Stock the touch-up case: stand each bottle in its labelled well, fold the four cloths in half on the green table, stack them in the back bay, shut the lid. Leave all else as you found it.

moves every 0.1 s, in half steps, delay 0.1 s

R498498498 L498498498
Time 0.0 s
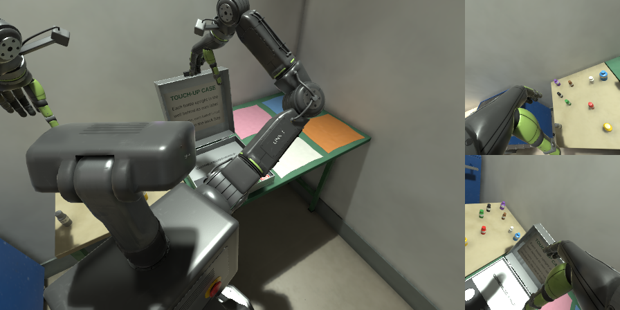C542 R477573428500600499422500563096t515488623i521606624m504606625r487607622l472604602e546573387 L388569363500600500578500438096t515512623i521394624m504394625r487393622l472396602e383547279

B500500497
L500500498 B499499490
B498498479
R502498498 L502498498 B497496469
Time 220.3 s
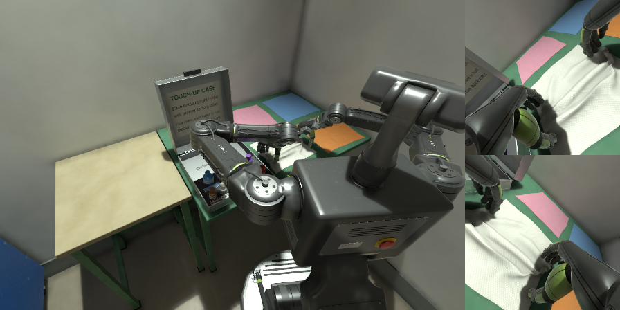C542 R582666460501600499438501578066t515507625i521588626m504587625r488588622l473589609e668620411 L540667434501600499538499408065t515494624i521413625m504413625r488413622l473413610e474612400

R500510498t500501500i501500500m500499500l500496500 L500512498t500495500i500503500m500502500
R500508498t500503500i500499500 L500510498t500493500i500504500m500503500r500506500l500501500
R500506496t499500500r499500500l500501500 Lt500495500i500503500m500502500r500504500l499499499
R502502496t500496500i500502500m500503500r500506500l500505500 L502504494498500500500t500503500i500498500m500498500r500498500l499496499
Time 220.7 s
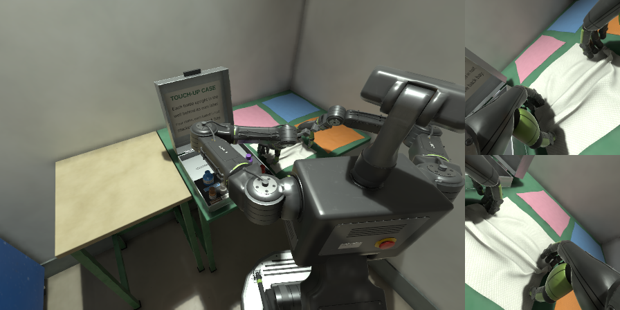C542 R582669460501600499437501578062t515510625i521587626m504585625r488582622l473585609e668622411 L540669434501600500538499408059t515489625i521415625m504414625r488414622l473414610e474614400

R504502496t500494500i500503500m500505500r500508500l500506499 Lt500510500i500494500m500496500r500492500l500493498
R504502494t500492500i500505500m500506500r500509500 L502504494t500509500i500495500r500493500l500493498
Rt500490499m500508500l500505498 L502504494t500509500i500493500m500493500r500494500l500494498
R502502496t500489499i500504500m500509500r500505500l500505498 L502504494t500506500i500493500m500492501r500495500l499495498
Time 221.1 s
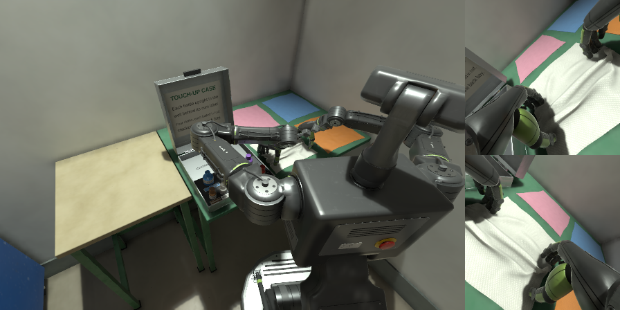C542 R582669459500600500437501578067t515507625i521590626m504588625r488590622l472590609e668622411 L541669434500600499538499408067t515494625i521411625m504412625r488411622l473410609e475614401

R502502496t500490499i500504500m501509500r500504500l500505498 L502504494t500506500i500492500m500491501r500495500l500495498
R502502496t500492499i500505499m501511500r500505500l500505498 Lt500507499i500494499m500488500r500494500l500495498
R502502496t500498500m501510500l500503499 L502504496t500505500i500498500m500488500r500496500
R502502496t500499501i500505500m501512500r500504500l500504499 Lt500505500i500498500m501485500r500495500l500496498
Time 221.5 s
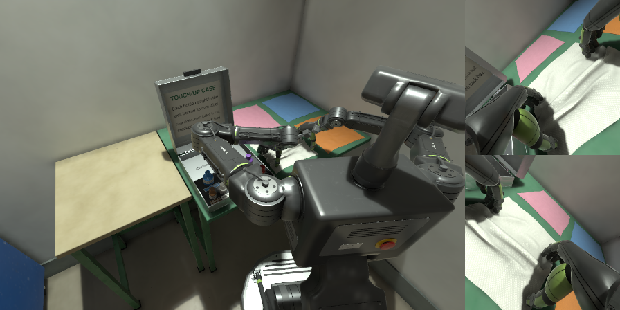C542 R583669458500600500438500578085t515495624i521595626m504594625r488596622l472596606e669622410 L541669433500600499538499408081t515501625i521403625m504408625r488405622l473404607e475614401

R502502496m500510500 L500502496m501486500
Rt500497501i500504501m500511500r500504500l500503499 L500504496t500503500i500497500m501485499r500496500l500496498
R500502496 L500504498m500487499
R502502496t501494498i500503499m500507499r500505499l500504498 L500504498t500504499i500496499m500487498r500496500l499495498
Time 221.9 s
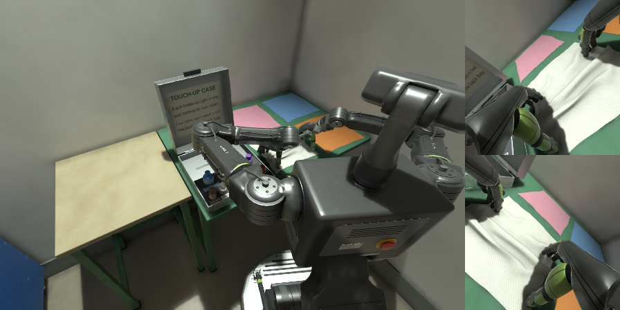C542 R583669458500600500438500578093t515495625i521600625m504605625r487600622l472599605e669622410 L542669432500600500538499408093t515507624i521400625m504398625r488400622l473402605e475614401

R502502496t501494498 L502502496m500491499
R502500494t501492498i500504499m500506500r500505500l500503498 Lt500506498i500496499m500492499r500495500l500497498
R502500494t501493498m500504500r500503500 L502500494m500497500
R502500496t500498499m500502500 Lt501505498i500497499m500500501
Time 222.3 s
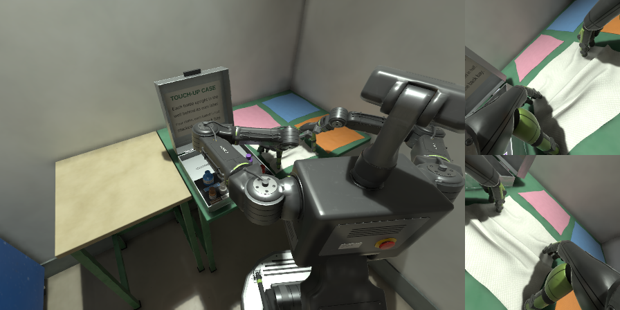C542 R584669457500600500438501578096t515489623i522604625m504610624r487605621l472603603e670622409 L542669432500600499538499408096t515510624i521396625m504386624r488395622l472398604e476614401

Rt500501501m500501500 L500500496t501501500m500502501
R500500498m500499500 Lm500505501
Rm500497501 Lt500498501m500507501
Lm500508501
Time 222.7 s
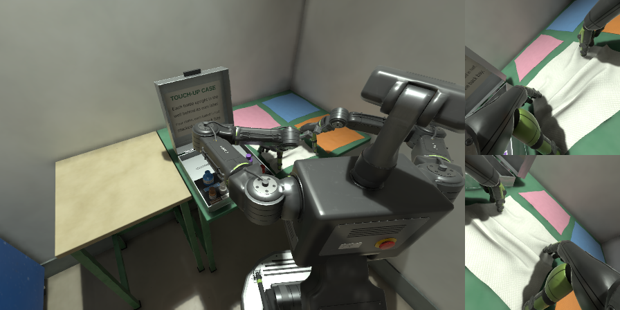C542 R584669457500600500438500578096t515487622i522606624m504612625r487607621l473601604e670622409 L542670431500600499538499408096t515514622i521394624m504385624r488393622l473398604e476614401

Rm500496501 Li500501500m500509501
Rm500495501 Lm500509502
Rm500494501 Lm500509502
Rm500493501 Lm500509502
Rm500493501 Lm500509502
Rm500493501 Lm500510502
Rm500493501
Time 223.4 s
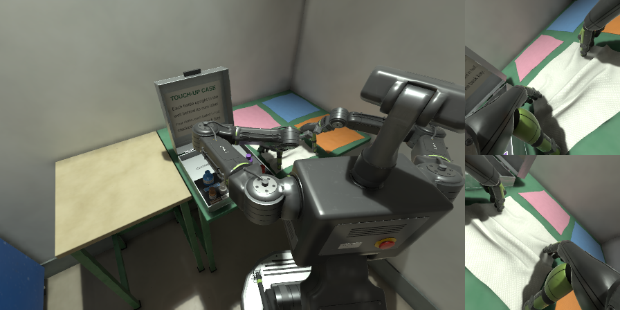C542 R584669457500600500437500578096t515487623i522606624m504609625r487607621l473601604e670622409 L542669431500600499538499408096t515512623i521395624m504392625r488393622l473398604e476614401

Rm500493501
Rm500493501 Lm499509502
Lm499509501
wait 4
Lm500506502
hold
Rm500495502
hold
Lm501505501
R502502498498500498500m501495501
hold
Lm500505500
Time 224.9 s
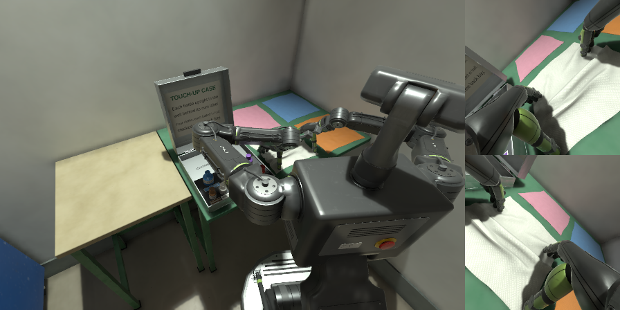C542 R584669457500600500437500578096t516487623i522606624m504606626r487607621l473602604e670622409 L542669431500600500538500408096t515512623i521395624m504395626r488393622l473398603e476614401

R500502496 Lm500504500
hold
hold
Rm500496500 Ll499498499
hold
Lm501504501
Lm501503501
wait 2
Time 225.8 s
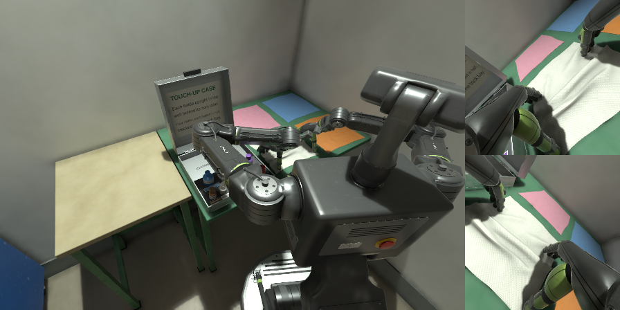C542 R584669457501600500437501578096t516487623i522606624m504606625r487607621l473602603e670622409 L542669431500600500538500408096t515512623i521395624m504394625r488393622l472396602e476614401

R500500500498500498500 L500502500496500498500
R498500502496500496500 L498502502494500496500m500503501
R496502504m500496501 L496504504
R494502506 L494504506
R494502506 L494504506m500500501
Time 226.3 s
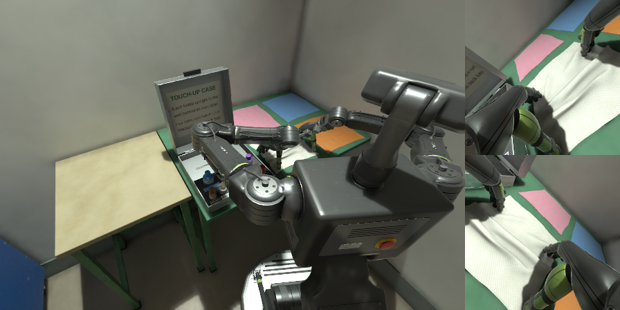C542 R583669458502600499437502578096t516487623i522606624m504604625r487607621l472602603e669621410 L542669432501600498538498408096t515512623i521395624m504396625r488393622l472396602e475614401

R494504506m499500501 L493506509
R495504508m499502501 L493506509m500496501
R495504508m499505500 L493506511m500493500
R495504510m499507500 L491506511m499491500
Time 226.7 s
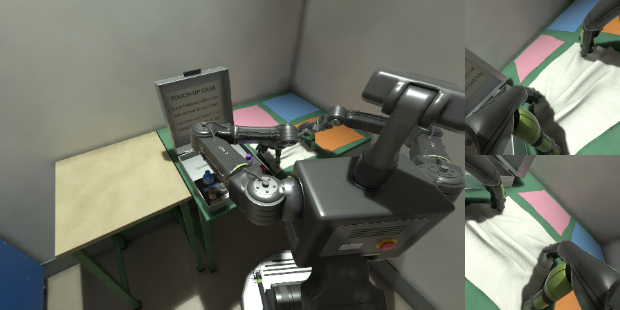C542 R583668459502600499437502578096t516487623i522606624m504599626r487607621l472603603e668622411 L541669433501600498538498408096t515512623i521395624m505401626r488393622l472396602e474614400

R495506510m499510499 L491506511m499488499
R493506511m499511499 L491506513m499486499
R493506511m499512499 L489506513m499484498e496496496
R493506513m499513499 L489506513m499485498e496496496
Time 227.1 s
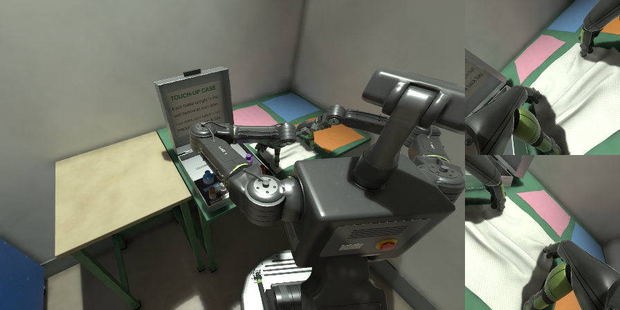C542 R582668460502600499437502578096t516487623i522606624m504600626r487607621l472603603e666622412 L540669435501600498538498408096t515512623i521395624m504401626r488393622l472396602e474614400

R493504511m499511498 L491506513m499486497e494498496
R493504509m500510498 L491506511m499489497
R493504509 L491504511i500500501
Rm500505499
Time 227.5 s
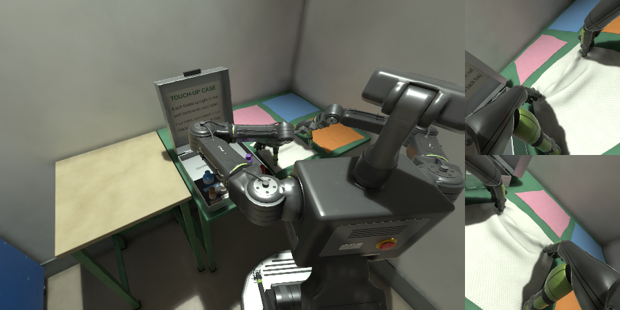C542 R581669462502600499437502578096t516487623i522606624m503609625r487607621l472603603e665622413 L539669437501600498538498408096t515512623i521394624m504391625r488393622l472396602e473613399

R498502502 Lm500497500
Rm500503500 L498502500m500499500
Rm500502500 Lm500500501
Rm500501500 Lm500501500
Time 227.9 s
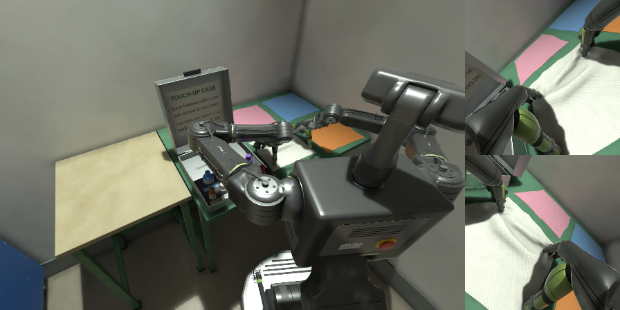C542 R580669463502600499437502578096t515487623i522606624m504610625r487607621l472603603e664622413 L538669438501600498538497408096t515512623i521394624m503387624r488393622l472396602e473613399

Rm501500500 Lm500502501
Lm501503501
Rm500499501 Lm501504501
Rm500499501 Lm501505501
Rm500498501 Lm500506501
Lm500506502
Rm500498501 Lm500507502
Rm500498501 Lm500508502
Rm500497501
Lm500509502
Rm500496501
Lm500510502
hold
Rm500496501 Lm501511502
Rm500495501
hold
Lm500511501
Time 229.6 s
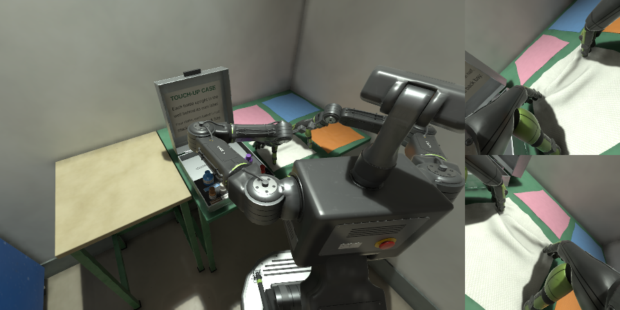C542 R580669463502600499437502578096t515487623i522606624m504608625r487607621l472603603e664622413 L538669439501600498538498408096t515512623i521394624m504393625r488393622l472396602e472613399

Rm501495501 Lm500511501
Rm501494501 Lm500511501
hold
Lm500509502
hold
Rm500494501
Rm500493501
hold
Lm500508502
Lm500507502
Rm500493501
Lm500506501
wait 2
Lm500505501
hold
R502500498 L502502496
R502492498 L500494496m500504501
R500484498t500501500m500493501 L500486496r500501500
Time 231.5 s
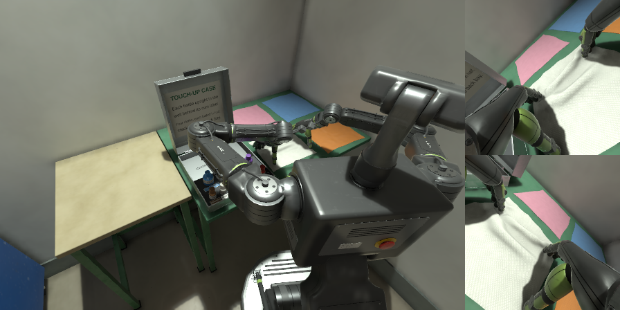C542 R580669463502600499437502578096t515487623i522606624m504606625r487607621l472603603e664622413 L538669438501600498538498408096t515512623i521394624m504395626r488393622l472396602e473613399

R498480498m500497500 L500480498
R498480500t500503501i499497501m500501500r500497500l500499500 L500480502t500499500i500504501m500499499r500506500l500504502
R498486500m500503499 L498488502t500495502i500507502m500498499r500508500l500506503
R496492502t499505502i500496501m500501500r500495500l500498501 L496494502i500505501m500501499r500504500l500503501
